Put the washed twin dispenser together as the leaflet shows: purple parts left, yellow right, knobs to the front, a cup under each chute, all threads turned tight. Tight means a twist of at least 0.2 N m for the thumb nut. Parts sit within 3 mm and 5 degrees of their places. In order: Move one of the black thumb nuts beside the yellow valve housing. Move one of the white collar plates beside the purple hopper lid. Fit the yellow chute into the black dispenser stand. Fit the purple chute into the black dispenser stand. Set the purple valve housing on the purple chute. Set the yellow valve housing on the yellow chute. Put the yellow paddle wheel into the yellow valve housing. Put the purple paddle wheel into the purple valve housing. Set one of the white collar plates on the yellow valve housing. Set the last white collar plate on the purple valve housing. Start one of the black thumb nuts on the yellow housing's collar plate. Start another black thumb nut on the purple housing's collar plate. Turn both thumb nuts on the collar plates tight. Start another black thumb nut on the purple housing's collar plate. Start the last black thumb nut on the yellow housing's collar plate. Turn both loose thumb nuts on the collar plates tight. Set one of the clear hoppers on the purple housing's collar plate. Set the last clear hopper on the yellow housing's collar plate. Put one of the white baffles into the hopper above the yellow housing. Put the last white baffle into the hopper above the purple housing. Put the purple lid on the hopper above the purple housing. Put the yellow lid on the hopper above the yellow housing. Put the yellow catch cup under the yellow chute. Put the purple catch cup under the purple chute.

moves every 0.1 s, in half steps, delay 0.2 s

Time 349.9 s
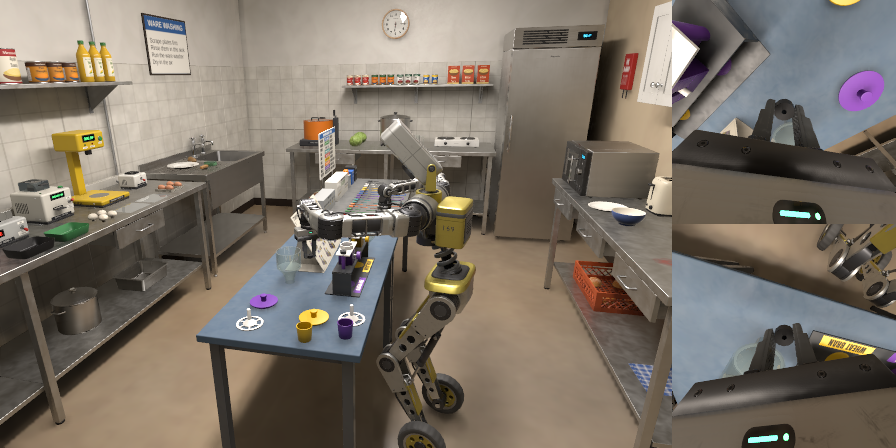C519 R557694776500600500542500409025e624636802 L473681674500600500414500449025e494624605

R480464474500418500500 L567460541501432498500
R477466474500416500500 L566466545498430499500
R477466474500416500500 L567470551498432499500
R476468476499416502500 L567474553501434498500e496470553
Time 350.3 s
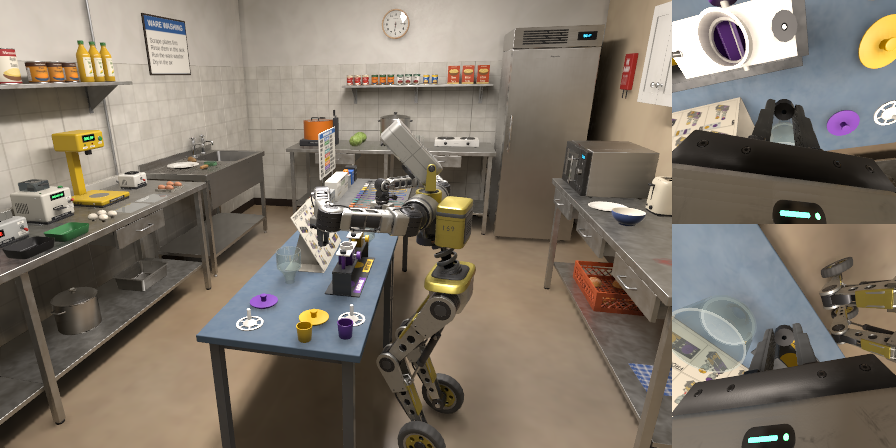C519 R553685770500600500587500451025e616633803 L488671682500600501450500413025e492619612

R473470476499416502500 L569484555501436498500e500468558
R472470478500416500500 L568494559500438500500
R471472479500416500500 L559506557500446500500
R469474481500416500500e457486494 L548518549501456498500
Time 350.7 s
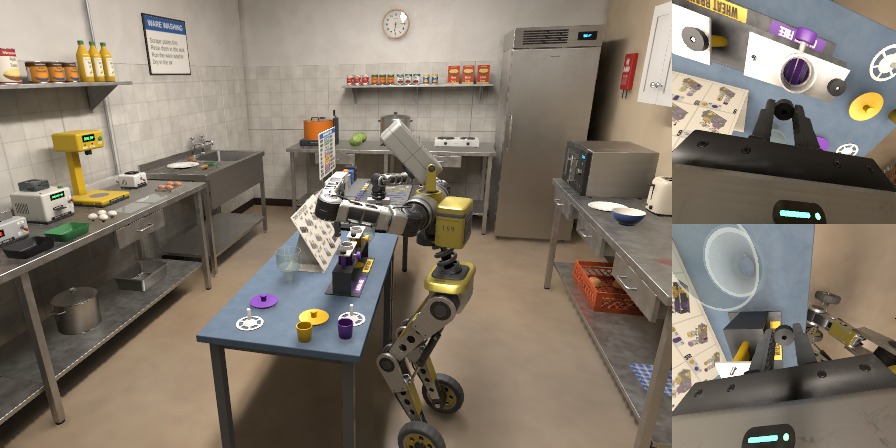C519 R547678764500600499599500514025e607632803 L503667694500600500497500400025e492612625

R465474480500416500500e455484492 L530528529501468498500
R463476479500416500500e452490490 L513530513501480498500
R461480482499416502500e457494489 L503518505
R460484483499416502500 L500504503500498500500
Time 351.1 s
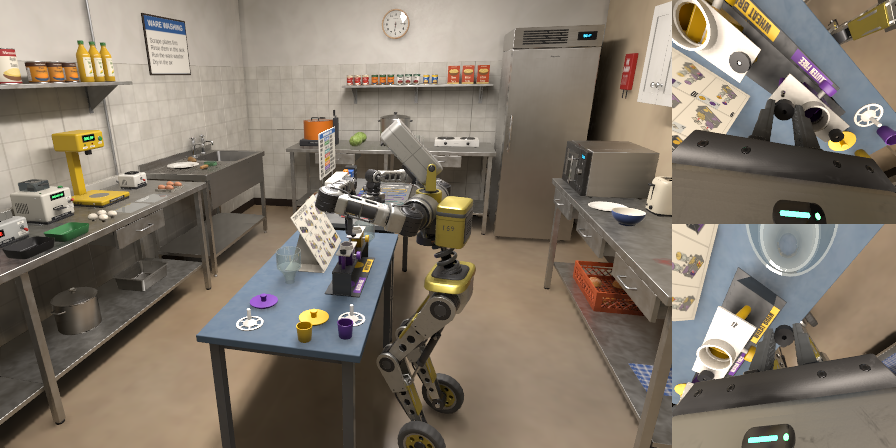C519 R539672759501600500565500576025e596630801 L512672703500600500528500404025e492612634

R457488486502416501500
R454492487502418501500
R459504490500428500500
R464512494499440502500
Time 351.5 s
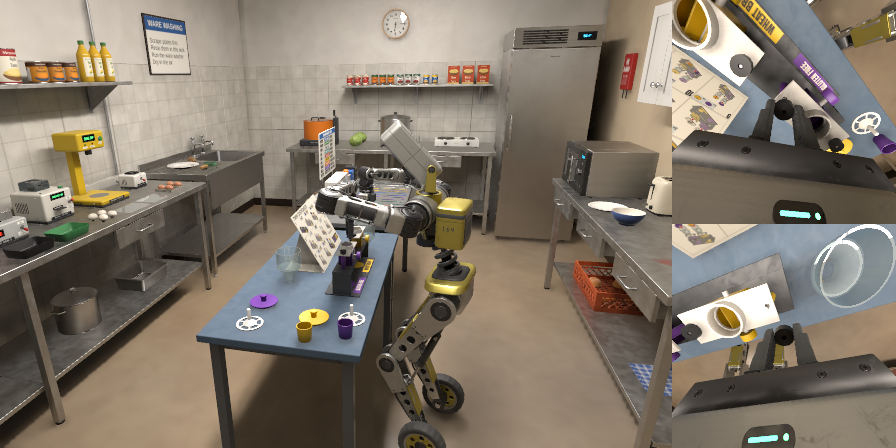C519 R531669756500600500515500599025e587629798 L512672704500600500529500404025e492613635

R476514499499456502500
R488514498502470501500
R496510499502486501500
R500504500500496500500
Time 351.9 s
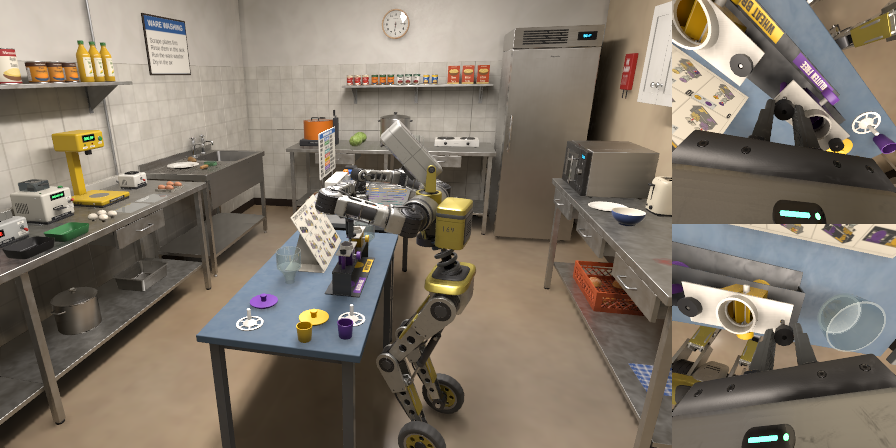C519 R524672755500600499473501596025e582631796 L512672704500600500529500404025e492613635

hold
hold
R500500500
hold
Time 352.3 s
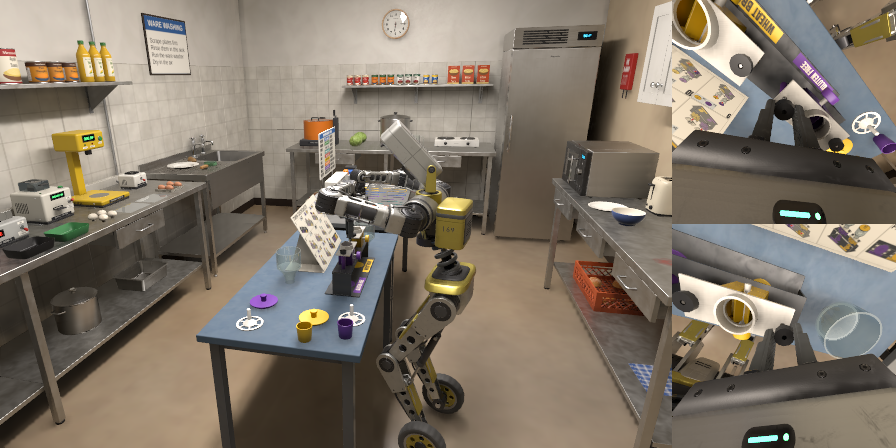C519 R524673755500600499471501596025e582631796 L512672704500600500529500404025e492613635

hold
R501508498 L501508498
R502516497 L501516498
R502518497 L500520500
R500516497 L500518500
R500510500
L500502500
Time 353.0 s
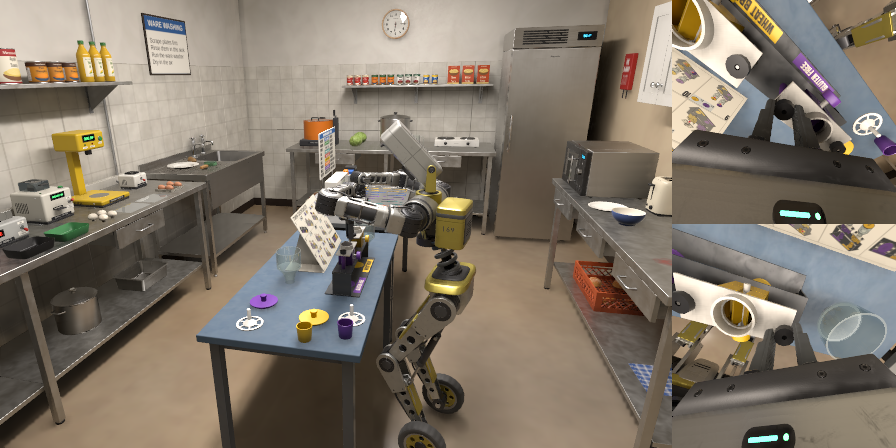C519 R524676755500600500471500596025e582633796 L512676704500600500529500404025e491615635

hold
hold
R500504500 L500506500
R500508500500508500500 L500510500500506500500
R500508500500548500500 L500508500500542500500
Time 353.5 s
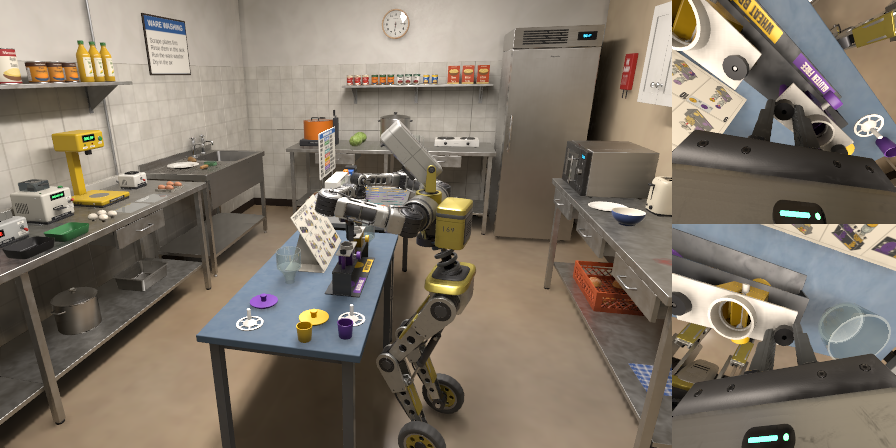C519 R524677755500600499471501596025e582633796 L512677704500600500529500404025e491615635

R500504500500590500500 L500502500500582500500
R498500499500608500500 L498500499500600500500e497512498
R498500499500612500500 L498500499500602500500
R498500499500614500500 L500500497500602500500
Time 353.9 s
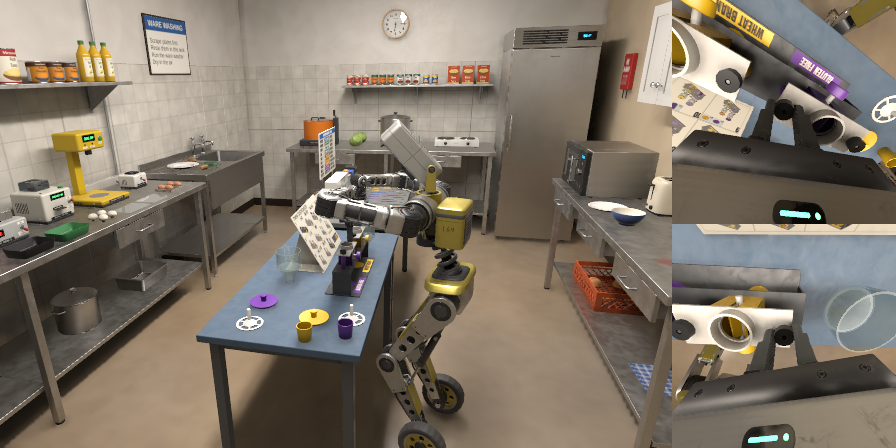C519 R524678755500600499517500599025e583634796 L512678704500600500488500401025e491618635

R498500499500614500500 L500500497502602501500e498508499
R500500497500614500500 L500500497502604501500
R498500496500614500500e500492500 L500500497500604500500e498508499
R498500496500612500500 L500500497500602500500
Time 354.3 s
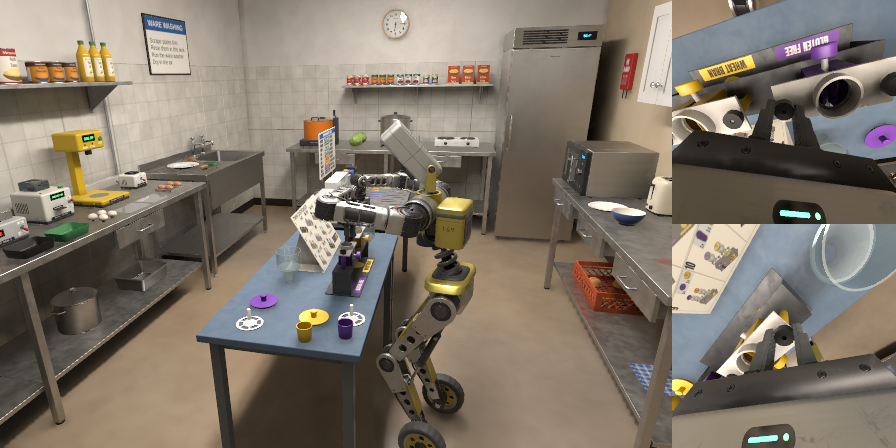C519 R524678755500600500586500552025e583633796 L512678704500600501422500438025e490620635

R497500495500612500500 L500500497500602500500
R495500496500614500500 L498500496499604502500e498506499
R496500499499614502500 L498500496499604502500
R496500499499614502500 L497500498499602502500
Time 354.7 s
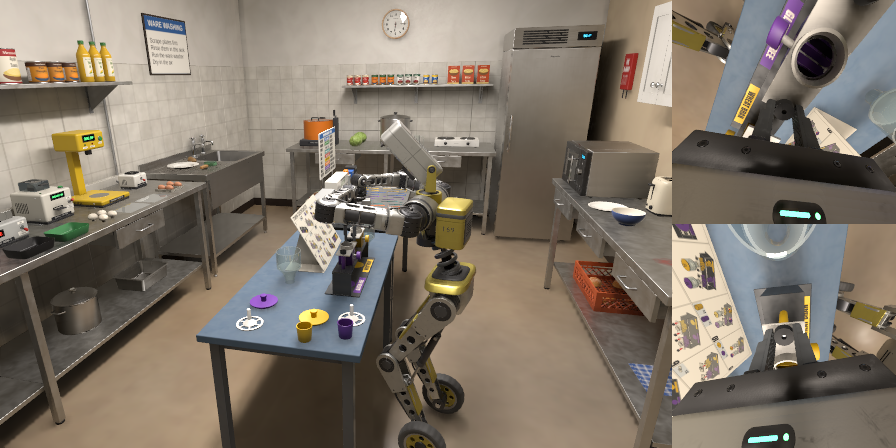C519 R525678755501600500591499459025e583632796 L512678704500600501402500521025e490623635

R494500498500614500500 L497500498500602500500e500506503
R494500498500614500500 L497500498500602500500
R494500498500614500500e498492499 L497500498502602501500
R494500498502614501500 L497500498502602501500
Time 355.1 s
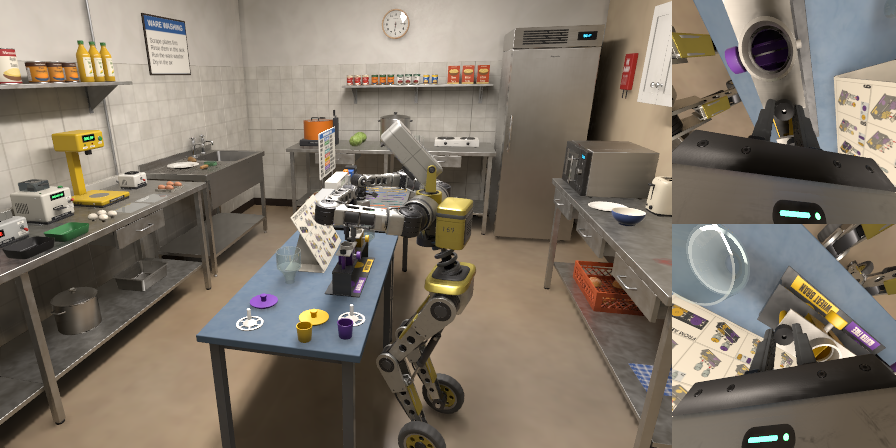C519 R525678755501600499539499408024e583633796 L512678704501600500437500578025e490624635

R496500499502614501500 L497500498502602501500
R496500499500614500500 L497500498502604501500e500502497
R496500499500614500500 L496500499502604501500
R496500499502614501500 L496500499502602501500
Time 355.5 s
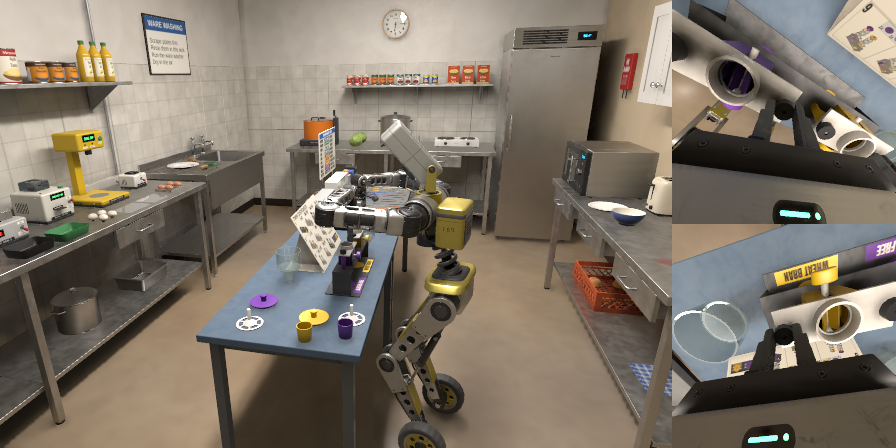C519 R525678755501600499455500411024e583632796 L512678704501600500510500600025e489626635

R496500499502614501500 L496500499502602501500
R496500499500614500500 L496500499502602501500e500504500
R496500499500612500500 L497500500502602501500
R496500499501612498500e500488500 L497500500502602501500
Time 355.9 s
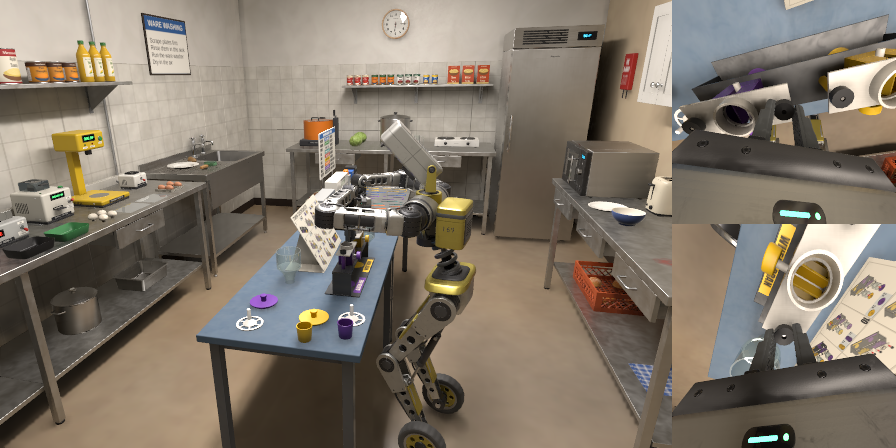C519 R525678755500600499403500476024e583631796 L512678704500600500577500564025e489628635

R496500499501606498500 L497500500500596500500
R496500499500566500500 L497500500500560500500
R496500499500524500500
hold
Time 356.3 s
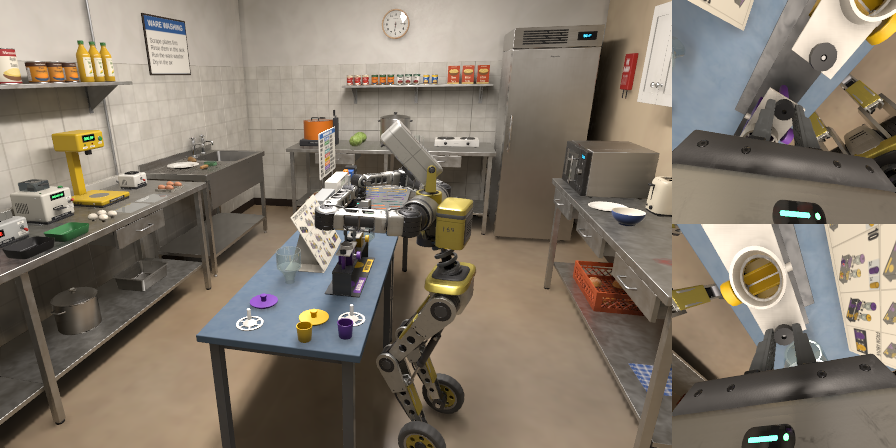C519 R525678755500600500414500552024e583630796 L512678704500600500600500498025e489629635

L497500500500500500500
hold
R500500500500500500500
hold
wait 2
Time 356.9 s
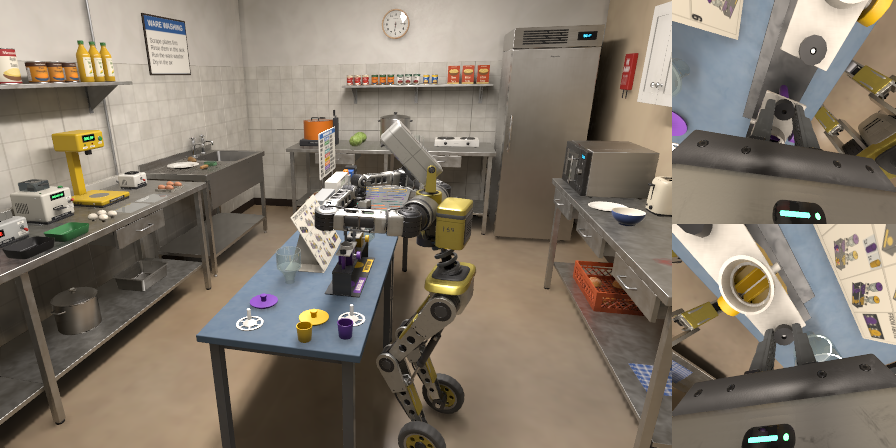C519 R525678755500600500417500556024e583630796 L512678704501600500600499494025e489629635

R497500500500450500512 L497500500500452500511
R496500499499400502500 L497500500500404500500
R497500500499384502500 L500500500500386500500
R500500500500386500500 L501500498500386500500e502490501
R500500500500386500500 L500500500500386500500
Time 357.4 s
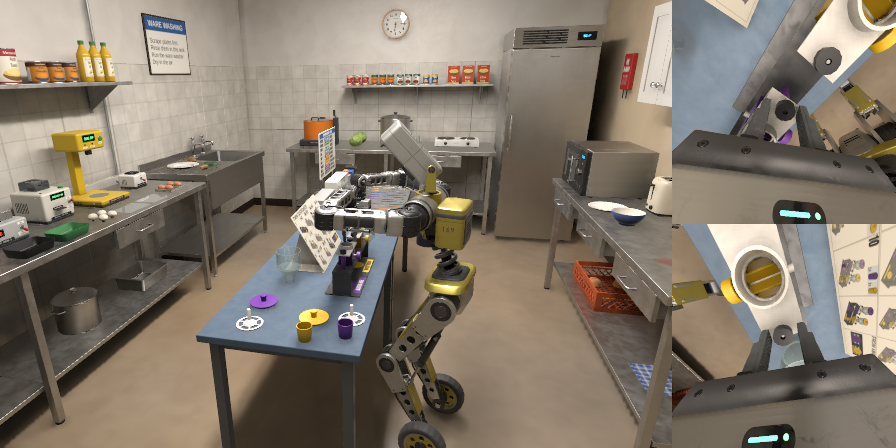C519 R524678755500600499401500512036e583631796 L512678704500600500592499539036e489629635

R500500500500384500500 L500500500500384500500
R500500500500384500500 L500502500498384499500e502488501
R500500500500384500500e502500501 L502500501498386499500
R500500500499384502500 L500498500500386500500
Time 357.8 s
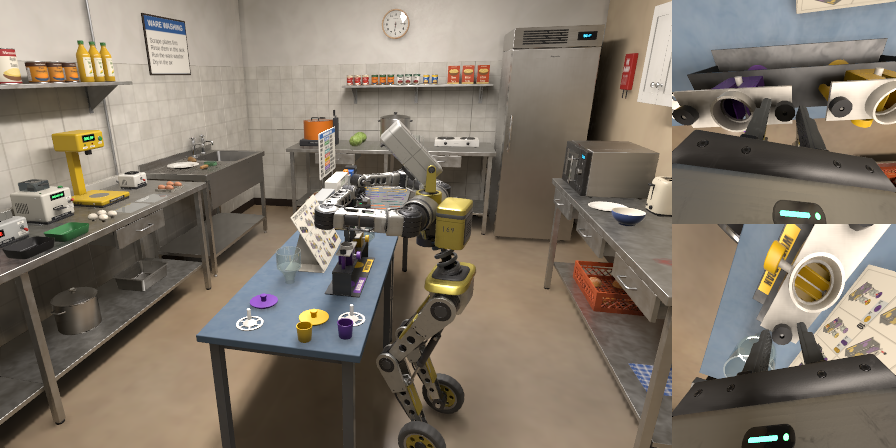C519 R524678755500600499427500431036e583632796 L512678704500600501529499596036e489627635

R500500500499384502500 L500500500500386500500
R500502500500384500500 L500502500500386500500
R500500500500386500500 L500500500498384499500
R500500500499386502500e500500500 L500500500498384499500
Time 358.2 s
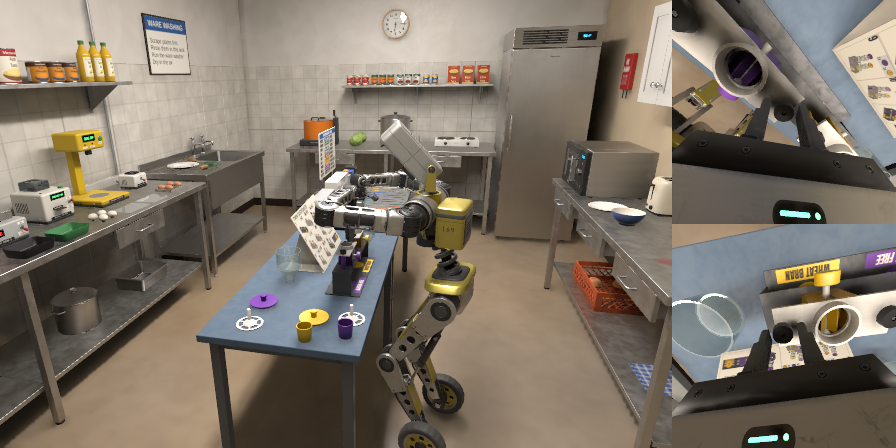C519 R524678755500600499506499400036e582632796 L512678704500600500446500584036e490625635

R500500500499384502500 L500500500500386500500
R500500500502384501500 L500500500500386500500e503484500
R500500500502384501500 L500500500500386500500
R500500500499384502500e500500500 L500498500500386500500
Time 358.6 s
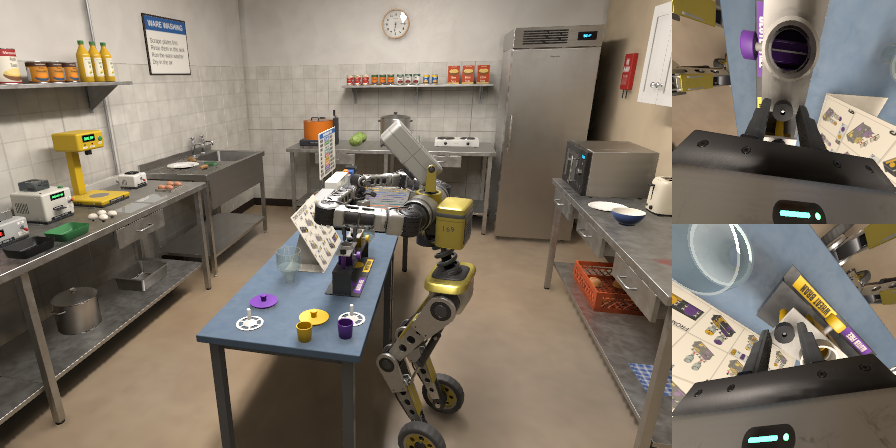C519 R524678755500600499581499441036e582633796 L512678704500600500401500513036e490623635

R500500500498384499500 L501500498500384500500
R500500500500384500500 L501502498501384498500
R500500500500386500500 L500500500501386498500
R500500500500386500500 L500498500498386499500e503484500
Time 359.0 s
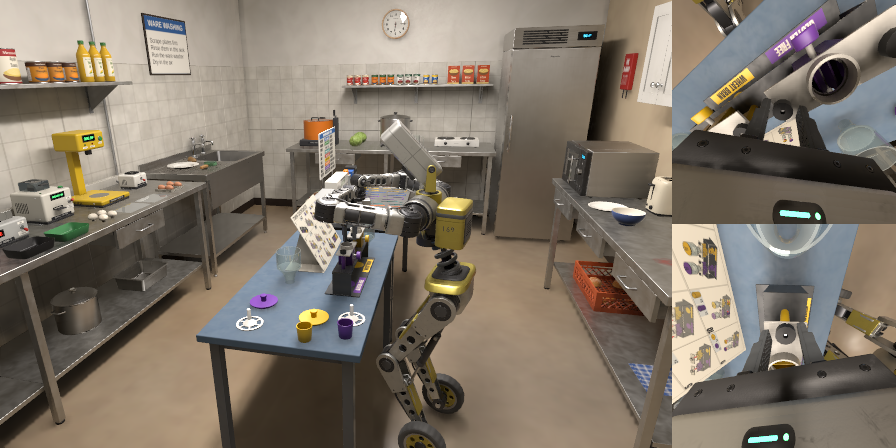C519 R524678755500600499597500524036e582633796 L512678704500600500426500432036e490621635

R500500500500384500500 L500500500498386499500
R500500500499384502500e502496501 L500500500500386500500
R500500500499384502500 L500500500500384500500
R500500500500384500500 L500500500500384500500
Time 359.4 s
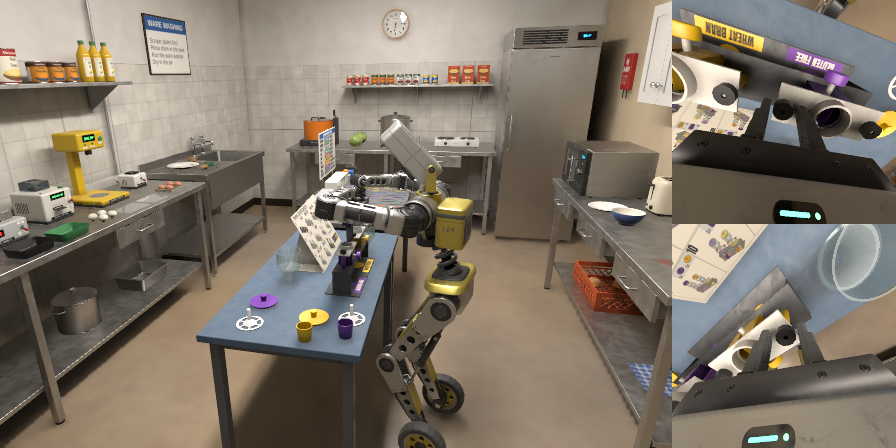C519 R524678755500600500544500590036e583634796 L512678704500600500504500400036e491618635

R500500500500400500464 L500500500500402500464e503488500
R500500500500482500500 L500500500500482500500
R500500500500568500500 L500500500500568500500
R500500500501608498500 L500500500500608500500e497512500
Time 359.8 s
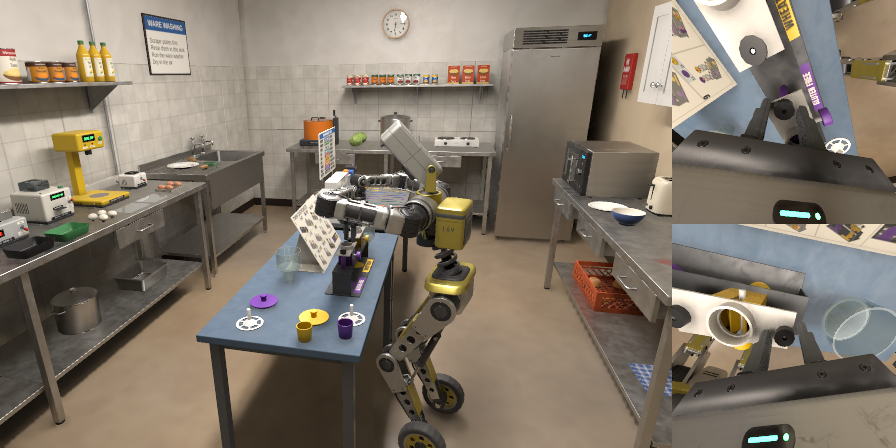C519 R524678755500600499478501597025e582634796 L512678704500600500565500424025e491617635

R501500498501616498500 L500500500500616500500
R501500498500616500500 L501500498500616500500
R500500497500616500500 L501500498500616500500e498510499
R501500496500616500500e497494500 L501500498500616500500
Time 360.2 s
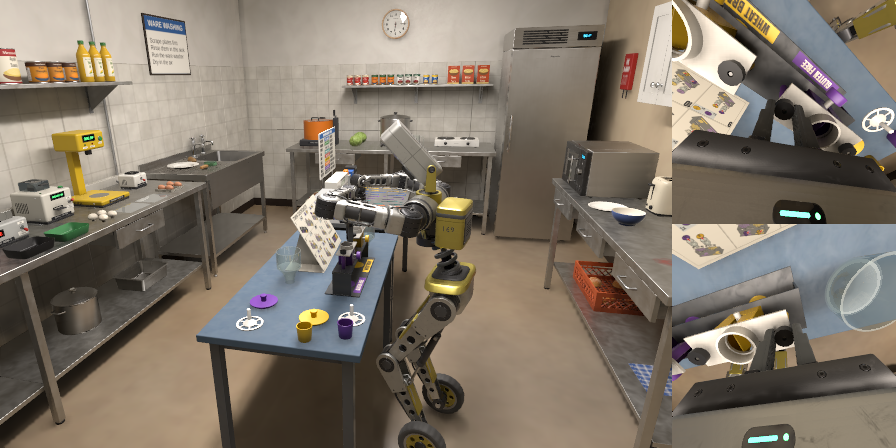C519 R524678755500600500549500587024e583634796 L512678704500600500498500400025e490620635

R499500494500616500500 L501500498500616500500
R499500494500614500500 L500500497500616500500
R498500493500614500500 L501500496500616500500
R497500495500616500500 L501500496500616500500e498508496
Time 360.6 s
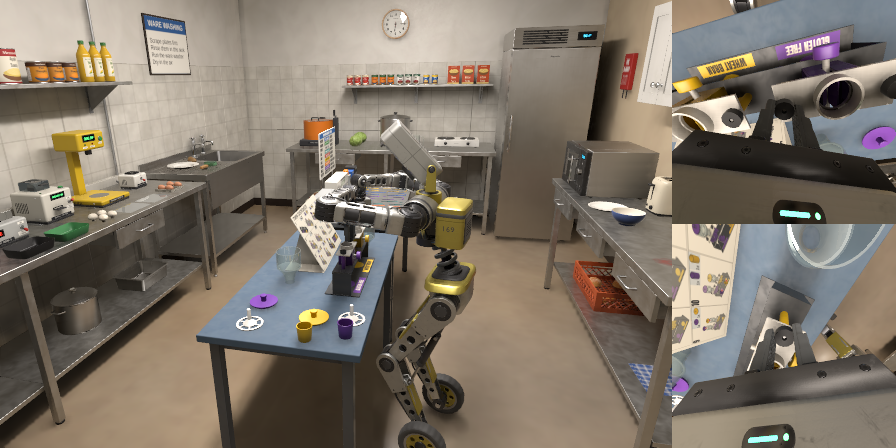C519 R525678755500600500598500518024e583633796 L512678704500600501422500438025e490622635

R495500493500616500500e498492499 L499500494500616500500e500502497
R495500493499616502500 L498500496499616502500
R494500495499614502500 L498500496499614502500
R491500495499614502500 L497500498500614500500
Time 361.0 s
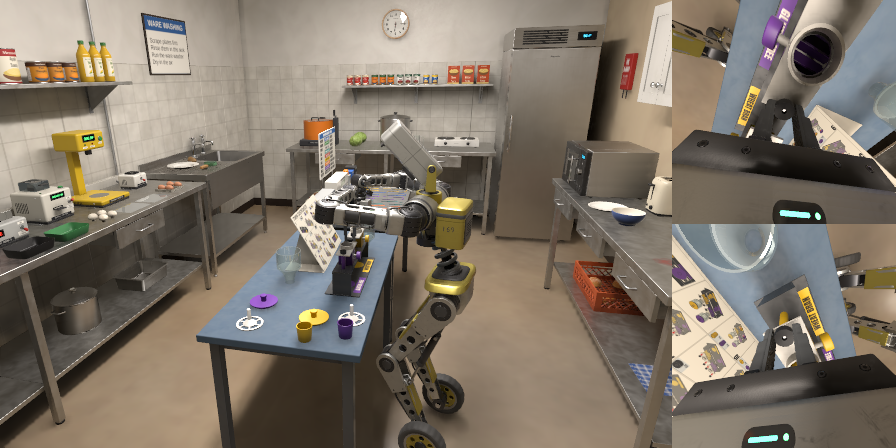C519 R525678755501600500577499436024e583632796 L512678704500600501402500520025e490624635

R491500495499616502500 L497500498500616500500
R490500497500616503500 L497500498499616502500e500502503
R491500498502616501500e500492500 L497500498499616502500
R490500500502616501500 L497500498502616501500
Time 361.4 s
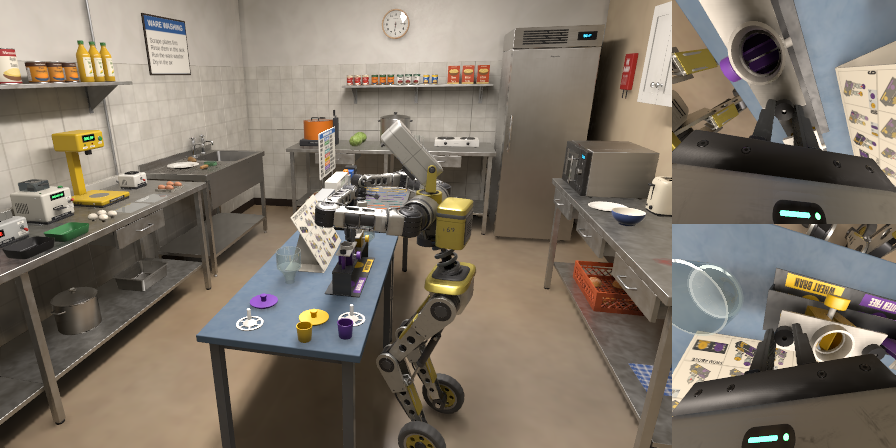C519 R525678755501600499501499400024e583632796 L512678704501600501453500588024e490626635

R490500500502616501500 L497500498502614501500
R492500501502616501500 L496500499500614500500
R490500503502616501500 L496500499500616500500e500502500
R492500504502616501500 L496500499502616501500
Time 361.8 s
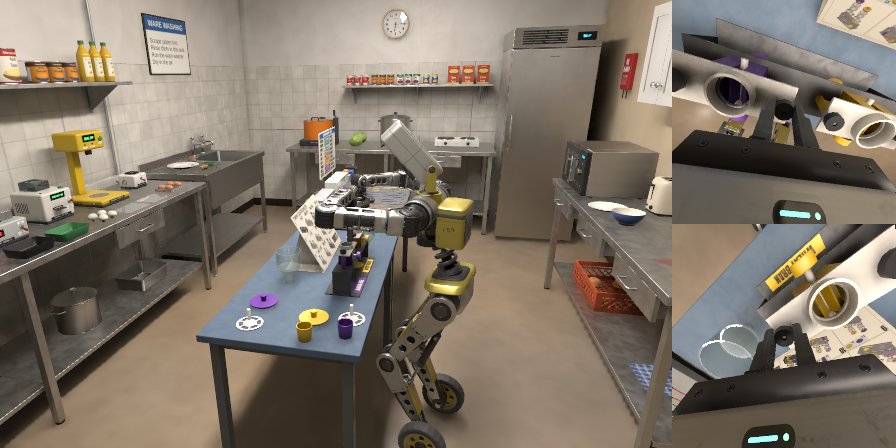C519 R525678754501600499424500435024e583632796 L512678704500600500537500593024e489628635

R495500503503616500500 L496500499502616501500
R495500503503616500500e498490499 L497500500502616501500
R496500505503608500500 L497500500502606501500
R498500503501568498500 L497500500502566501500
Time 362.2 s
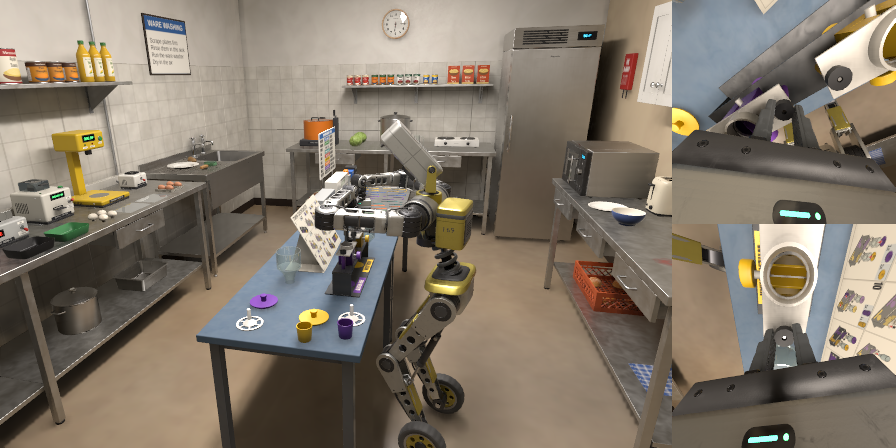C519 R525678754500600499401500517024e583631796 L512678704500600500595499531024e489630635

R498500503501526498500 L497500500500524500500
hold
hold
R498500503500450500512 L497500500500450500512e499490494
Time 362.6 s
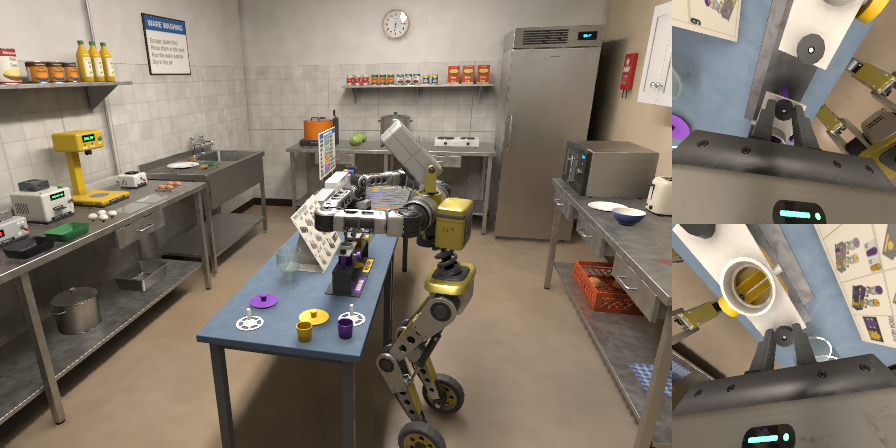C519 R524678754500600499417501556024e583630796 L512678704501600500600499490024e489630636

R498500503500402500500 L497500500500402500500
R500500503500384500500 L500500500500384500500
R502500501502384501500 L500500500500384500500
R500500500502384501500 L500500500500386500500e502488501
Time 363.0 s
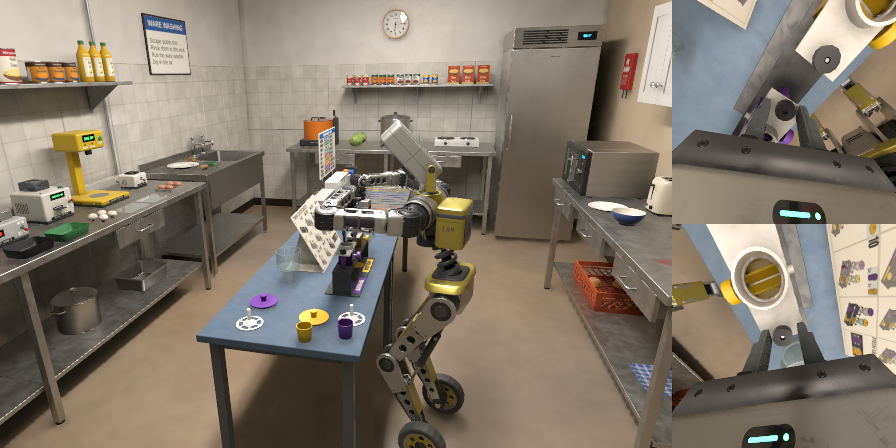C519 R524678755500600499400500501036e583631796 L512678704500600501589499547036e489629635

R498500499500384500500 L500500500498384499500
R500500500500384500500 L501500498498384499500
R500500500500384500500 L500500500498384499500
R500500500500386500500e502496501 L500500500500384500500e502488501
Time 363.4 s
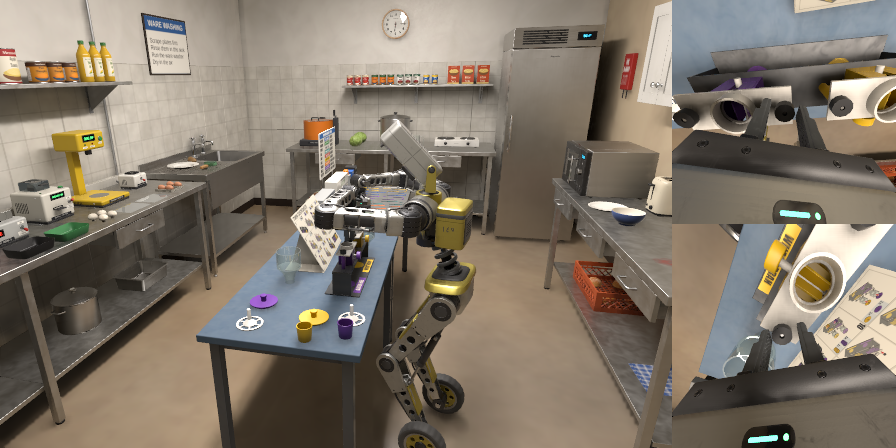C519 R524678755500600500428500431036e583632796 L512678704500600500531499595036e489628635

R500500500499386502500 L500500500500384500500
R500500500499384502500 L500500500500386500500
R500500500500384500500 L500500500498386499500
R500500500500384500500 L500500500498384499500e502488501
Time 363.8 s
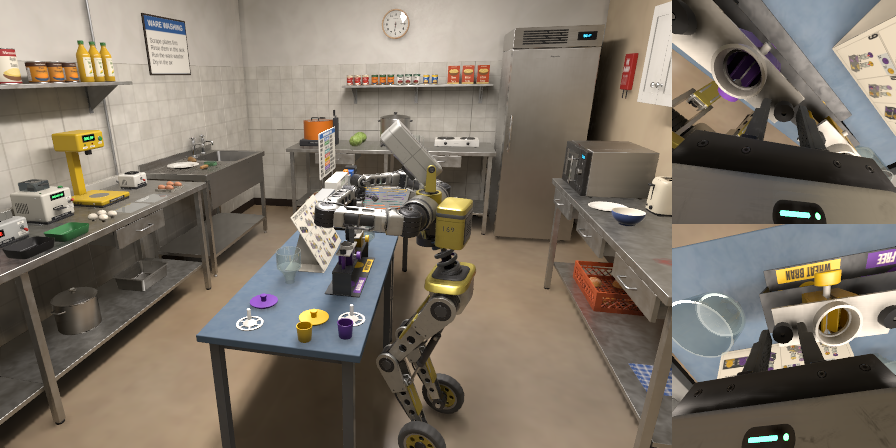C519 R524678755500600499506499400036e583632796 L512678704500600501447499585036e489626635

R500500500500384500500 L500500500498384499500
R500500500500386500500 L502500501500384500500
R500500500499386502500 L500500500500384500500
R500500500499384502500 L500500500500384500500e501486496
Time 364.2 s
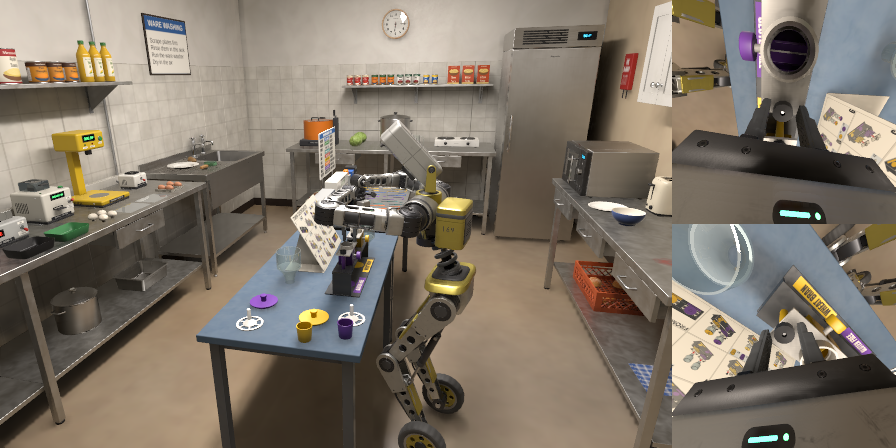C519 R524678755500600500581500441036e582633796 L512678704500600500401500514036e490624635

R500500500500384500500 L500500500500384500500
R500500500500384500500e499498502 L500500500498386499500
R500500500500384500500 L500500500500386497500
R500500500500384500500 L500498500500384500500
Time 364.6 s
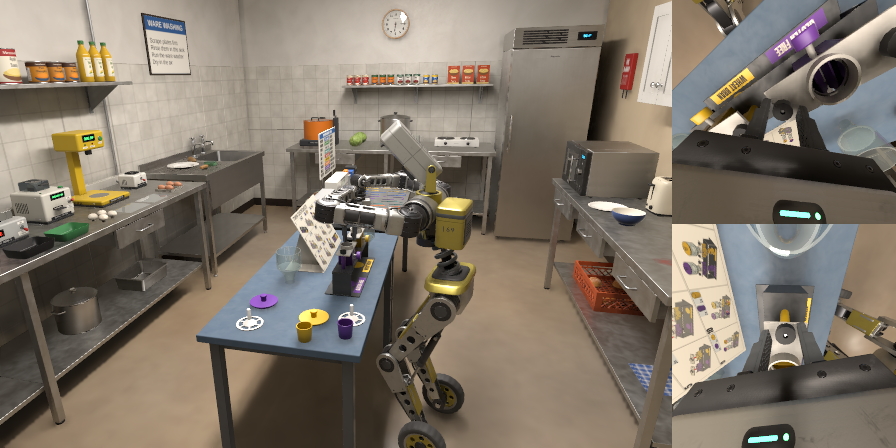C519 R524678755500600500597500524036e582633796 L512678704500600500426500433036e490622635

R500500500500384500500 L500500500500384500500e503484500
R500500500500386500500 L500500500500384500500
R500500500499386502500 L500500500500384500500
R501500498499384502500 L500500500500384500500e503486500
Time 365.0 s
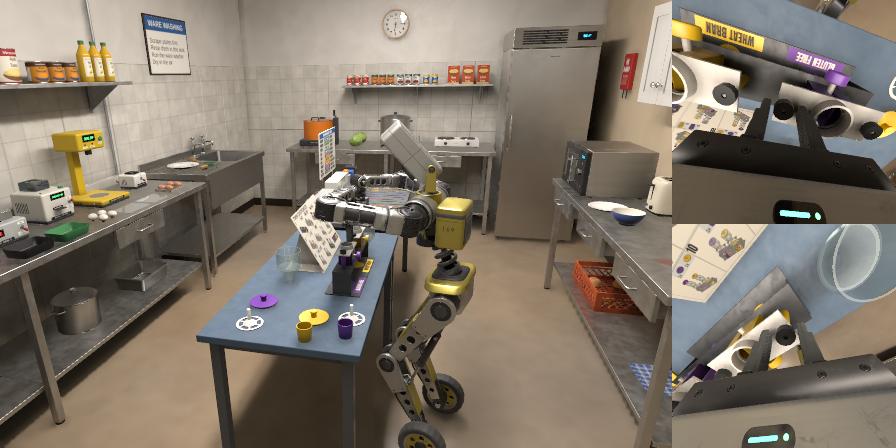C519 R524678755500600500534500594036e582634796 L512678704500600500515500401036e490619635

R500500500500400500464 L500500500500402500464
R500500500501482498500 L500500500500482500500
R500502500500568500500e500492503 L500500500500568500500
R500502500500608500500 L500500500500608500500
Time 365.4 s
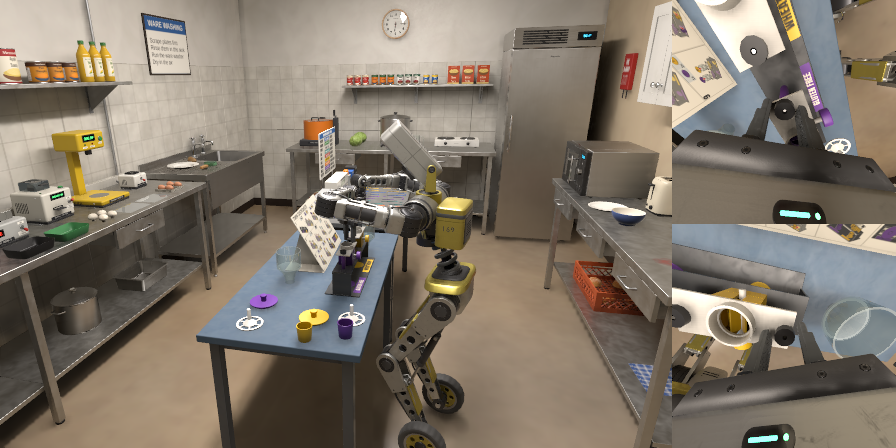C519 R524678755500600499478501598024e582634796 L512678704500600500566500425024e491617635

R500502500501616498500 L500500500500616500500e497512498
R500502497500616500500 L500500500500616500500
R500502497500616500500 L501500498500616500500
R500502497500616500500 L501500498500616500500e498508499
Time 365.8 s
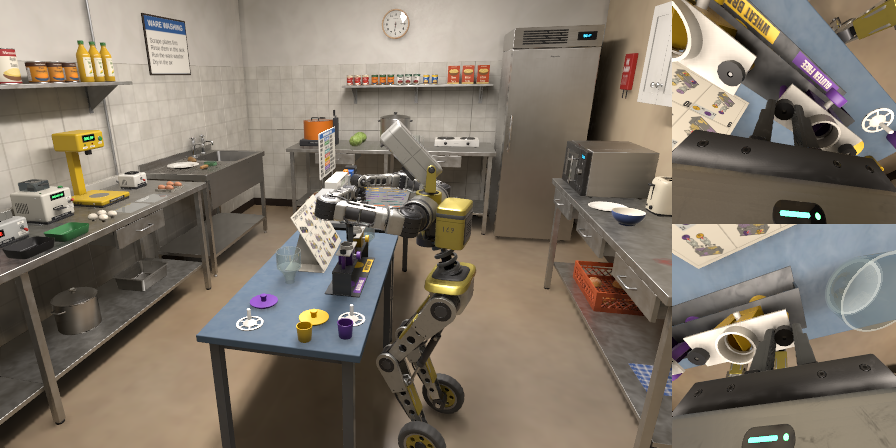C519 R524678755500600500549500587024e583633796 L512678704500600500498500400024e490620635

R498502496500616500500 L501500498500616500500
R498500496500616500500 L500500497500616500500
R497500495500616500500 L500500497500616500500e498508499
R497500495500616500500 L500500497500614500500
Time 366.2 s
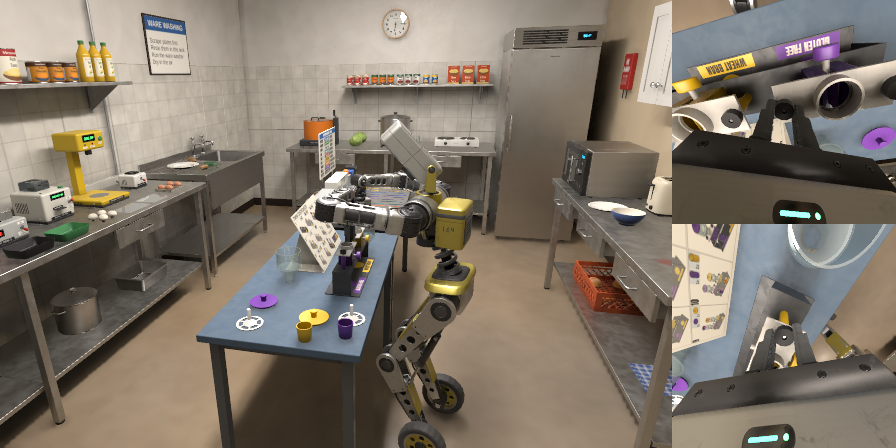C519 R525678755500600500598500518024e583633796 L512678704500600500422500437024e490623635

R497500495500616500500e498492499 L498500496500614500500e500504500
R494500495500616500500 L498500496500616500500
R494500495500616500500 L498500496500616500500
R492502497499616502500 L498500496500616500500
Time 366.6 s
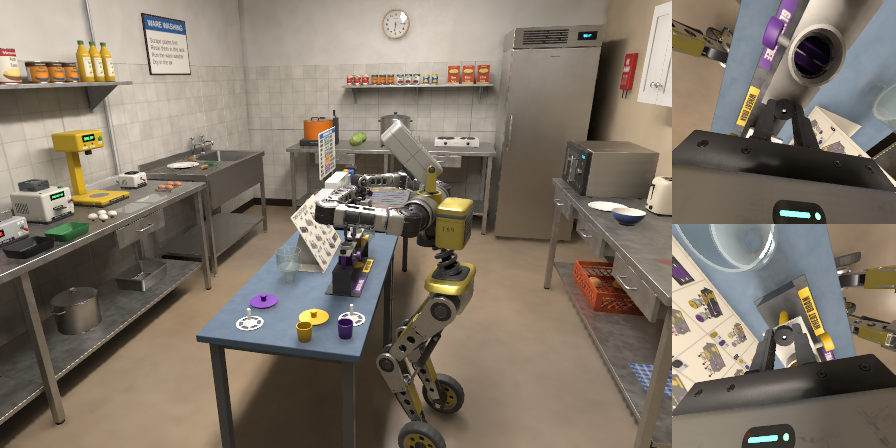C519 R525678755501600500577499436024e583632796 L512678704500600500402500519024e490624635

R492502497499616502500 L497500498500616500500e498506499
R491500498500616503500 L495500496502616501500
R491500498502616501500 L495500496502614501500
R491500498502616501500 L495500496502614501500
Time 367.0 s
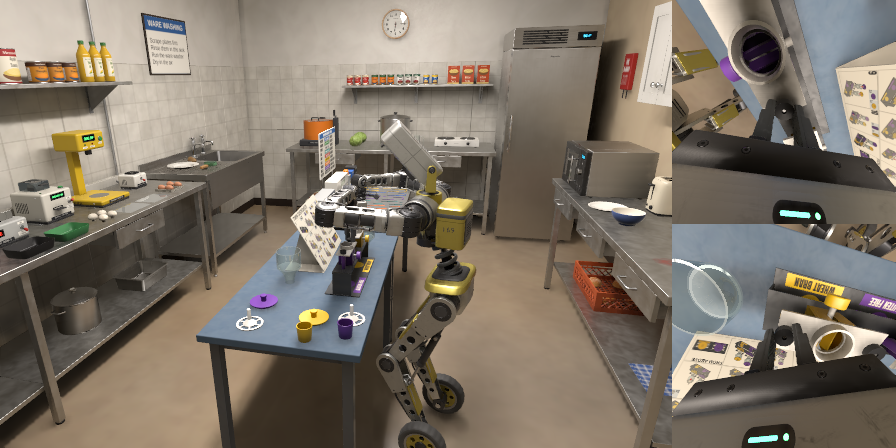C519 R525678755501600499501499400024e583632796 L513678704501600500452500588024e489626635

R492500501502616501500 L496500499502616501500e500502497
R492500501502616501500e498492499 L496500499502616501500
R493500502502616501500 L496500499502614501500
R493500502502616501500 L496500499502616501500
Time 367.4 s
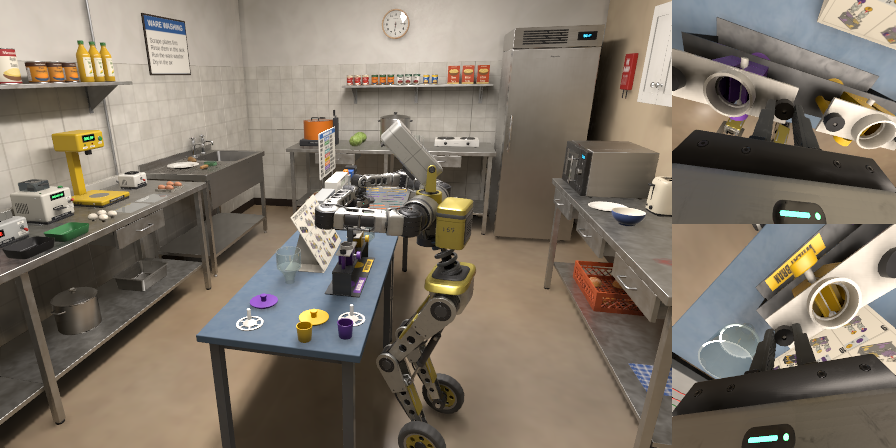C519 R525678754501600499424500435024e583632796 L513678704501600500537500593024e489628635

R493500502503618500500 L496500499502616501500
R495500503503618500500 L497500500502614501500e500500497
R496500502501608498500 L497500500502606501500
R498500503500568500500 L497500500500568500500
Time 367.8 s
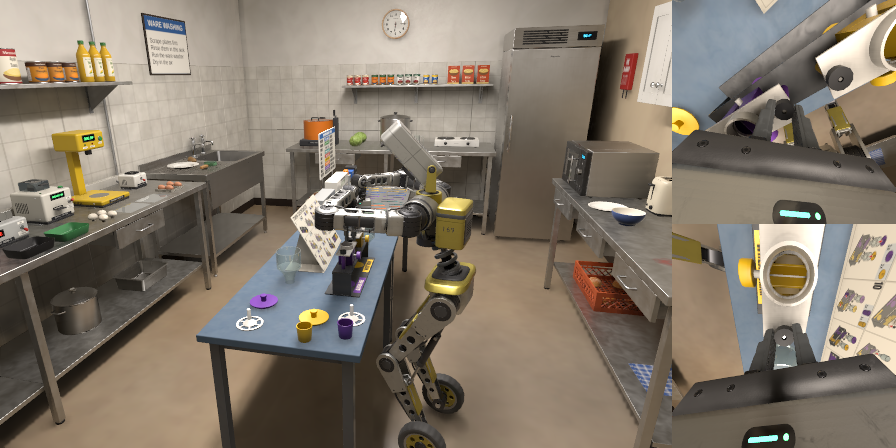C519 R525678754500600499401500517024e583631796 L512678703500600500595500531024e489629635

hold
L497500500500504500500
hold
hold
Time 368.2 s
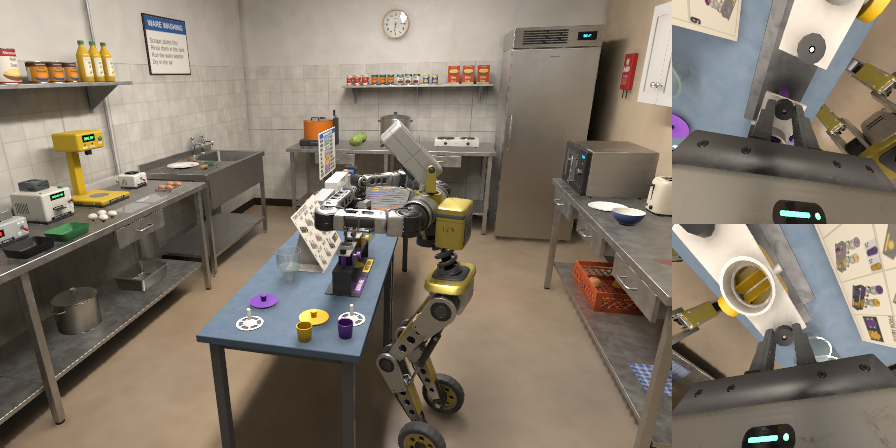C519 R524678754500600499416501555024e583631796 L512678703500600500600500491024e489630635

R499500502500452500512 L497500500500450500512
R499500502500404500500e500496500 L499500502500402500500
R499500502500386500500 L497500500500384500500
R499500502500384500500 L497500500500382500500
